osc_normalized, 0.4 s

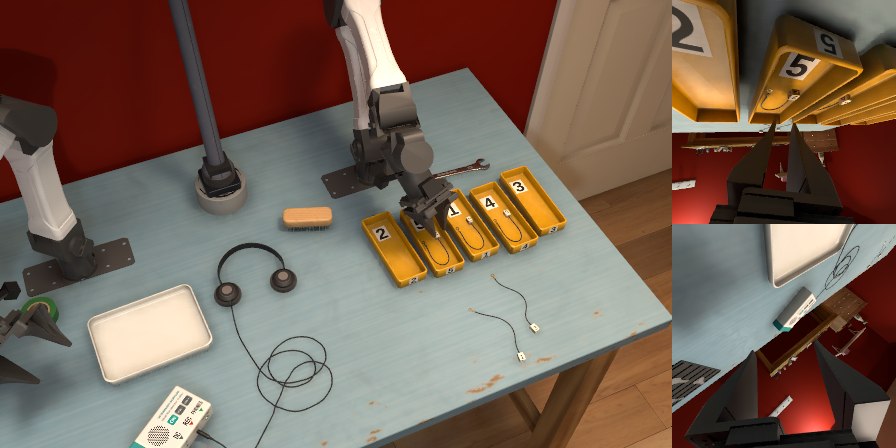R 316 -369 115, 61 55 -57, -23 81 53, 75. L 275 334 49, 63 29 -72, -21 96 21, 21. Camera 1048 -201 1189, -58 25 -77, 39 92 0

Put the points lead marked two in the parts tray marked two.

[0.000, 0.000, 0.000, 0.000, 0.000, 0.000, -1.00, -0.074, 0.039, -0.147, 0.000, 0.030, -0.044, 0.45]
